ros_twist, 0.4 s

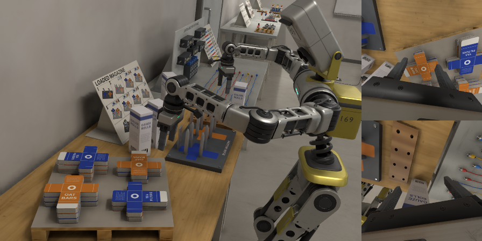R 409 -430 168, 0 0 -100, 40 -92 0, 110. L 554 320 192, 10 -3 -99, 22 97 0, 71. Base. Camera 358 1423 771, 13 -91 -40, -98 -18 9

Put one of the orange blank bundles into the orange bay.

right_twist: {linear: {x: 0.000, y: 0.000, z: 0.000}, angular: {x: 0.00, y: 0.00, z: 0.00}}
right_gripper: {position: 0.110}
left_twist: {linear: {x: 0.041, y: -0.016, z: -0.019}, angular: {x: -0.01, y: -0.16, z: 0.72}}
left_gripper: {position: 0.071}
cmd_vel: {linear: {x: 0.000, y: 0.000}, angular: {z: 0.000}}
